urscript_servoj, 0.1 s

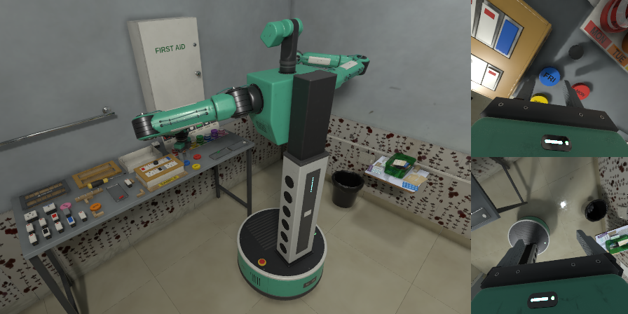R joints 105 80 -94 131 -81 97 -127, 404 -362 1076, 0 0 -100, -1 -100 0, 110. L joints 61 77 -91 115 -109 67 -101, 428 424 801, -1 -1 -100, 60 -80 0, 56. Torso joints 655. Base. Camera -867 780 1605, 75 -40 -53, -49 -87 -3
servoj([1.8377, 1.3879, -1.6332, 2.2901, -1.4087, 1.6873, -2.2233]) # right
rq_move(0) # right
servoj([1.0691, 1.3492, -1.5903, 2.0095, -1.8979, 1.1652, -1.7667]) # left
rq_move(124) # left
set_torso([0.655])
set_base([0.000, 0.000, 0.0000])

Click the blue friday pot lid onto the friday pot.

servoj([1.8367, 1.3887, -1.6339, 2.2910, -1.4100, 1.6861, -2.2234]) # right
servoj([1.0435, 1.3233, -1.6183, 1.9716, -1.9250, 1.1094, -1.7628]) # left
